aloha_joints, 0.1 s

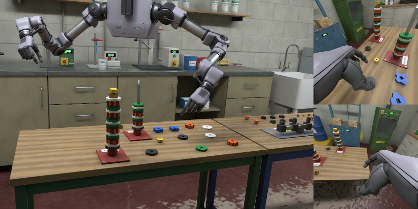R joints 13 45 115 73 -82 16, 483 -317 323, -18 42 -89, 95 31 -5, 40, tips 15 9 124, 24 84 126, 5 43 74, -11 40 66, -27 38 59. L joints -26 63 103 86 -34 2, 378 445 134, -6 -45 -89, -100 4 5, 40, tips 15 -9 124, 24 -84 126, 5 -43 74, -11 -40 66, -27 -38 60. Torso joints 622. Base. Camera 1703 708 493, -93 -29 -24, -31 95 6
[-0.453, 1.100, 1.800, 1.497, -0.588, 0.033, 0.41, 0.015, -0.009, 0.124, 0.024, -0.084, 0.126, 0.005, -0.043, 0.074, -0.011, -0.040, 0.066, -0.027, -0.038, 0.060, 0.231, 0.783, 2.012, 1.267, -1.439, 0.281, 0.42, 0.015, 0.009, 0.124, 0.024, 0.084, 0.126, 0.005, 0.043, 0.074, -0.011, 0.040, 0.066, -0.027, 0.038, 0.059, 0.622, 0.000, 0.000, 0.000]

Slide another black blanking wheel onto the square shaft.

[-0.395, 0.994, 1.738, 1.447, -0.649, -0.018, 0.41, 0.015, -0.009, 0.124, 0.024, -0.084, 0.126, 0.005, -0.043, 0.074, -0.011, -0.040, 0.067, -0.027, -0.038, 0.060, 0.231, 0.784, 2.012, 1.267, -1.439, 0.282, 0.41, 0.015, 0.009, 0.124, 0.023, 0.084, 0.125, 0.005, 0.043, 0.073, -0.011, 0.040, 0.066, -0.027, 0.038, 0.059, 0.622, 0.000, 0.000, 0.000]
